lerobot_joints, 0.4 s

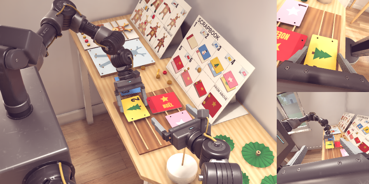R joints 59 42 -25 119 -60 26 -99, 461 -103 320, -3 98 -19, 100 4 3, 110. L joints 98 55 -118 106 -36 24 -126, 488 240 34, -3 -64 -76, -100 5 0, 97. Torso joints 628. Camera 60 -712 1078, 31 66 -68, 91 -42 1
{"right_j1.pos": 59.1, "right_j2.pos": 41.7, "right_j3.pos": -25.4, "right_j4.pos": 118.8, "right_j5.pos": -60.5, "right_j6.pos": 26.2, "right_j7.pos": -99.2, "right_grip.pos": 100, "left_j1.pos": 97.6, "left_j2.pos": 54.5, "left_j3.pos": -118.5, "left_j4.pos": 106.2, "left_j5.pos": -36.0, "left_j6.pos": 24.3, "left_j7.pos": -125.9, "left_grip.pos": 88, "t1.pos": 627.5}

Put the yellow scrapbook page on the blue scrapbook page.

{"right_j1.pos": 59.2, "right_j2.pos": 41.8, "right_j3.pos": -25.4, "right_j4.pos": 118.8, "right_j5.pos": -60.5, "right_j6.pos": 26.3, "right_j7.pos": -99.2, "right_grip.pos": 100, "left_j1.pos": 98.2, "left_j2.pos": 62.3, "left_j3.pos": -115.9, "left_j4.pos": 116.6, "left_j5.pos": -33.0, "left_j6.pos": 6.2, "left_j7.pos": -104.7, "left_grip.pos": 86, "t1.pos": 626.9}
